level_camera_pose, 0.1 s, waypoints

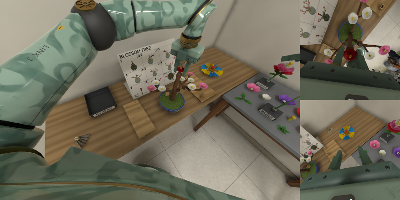R 581 233 373, -1 66 75, 100 1 0, 49. L 140 300 378, -1 100 0, 77 1 -64, 34. Base. Head 14 54. Camera 582, 0 81 58, 100 0 0
R645558343499566575600501500049 L535575345499600500577501436034 B500500500 E500500

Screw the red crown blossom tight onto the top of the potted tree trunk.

R645558343499566575600501501049 L535575345499600500569501427028 B500499500 E496500
